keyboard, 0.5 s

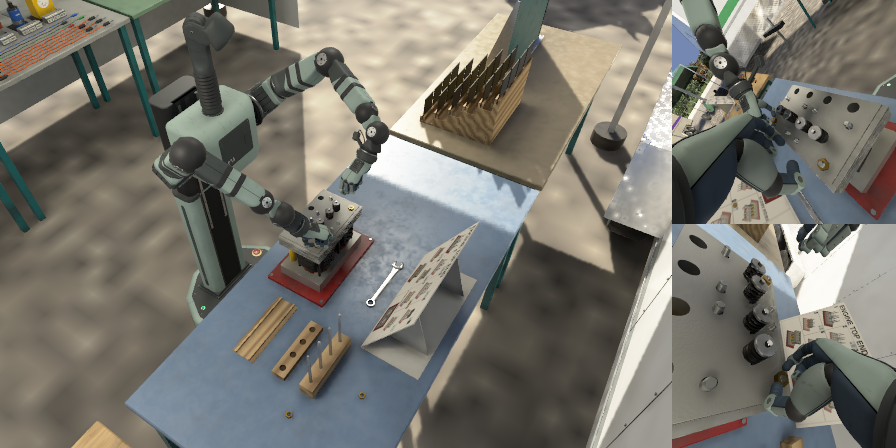R -72 1229 1036, -1 100 0, 97 1 24, 11, tips 14 23 90, 15 56 91, 6 37 60, -8 34 54. L 31 1147 1190, 0 100 0, 71 0 70, 15, tips 14 -20 91, 14 -58 91, 5 -37 63, -8 -34 55. Base. Camera 1428, -1 74 68, 100 1 0

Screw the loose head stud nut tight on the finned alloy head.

R> d1 r1 q58 x1 index 0 -1 0 middle 0 -1 2 ring 0 0 1 L> x1
